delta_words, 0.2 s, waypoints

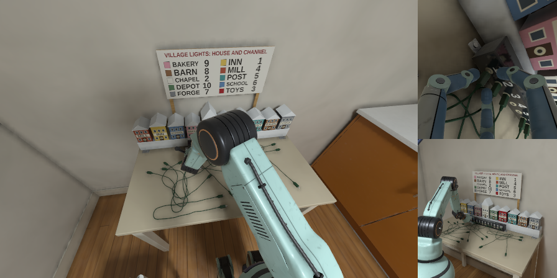R -95 663 552, -7 59 81, 84 -40 36, 31, tips 0 -22 147, 21 12 147, -21 11 147. Base. Camera 1503, 0 71 70, 100 0 0

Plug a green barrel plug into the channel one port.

R right 4 up 3 near 23 tipaway 4 ccw 2 open 4t500500500i502501500m499501500 B500500500
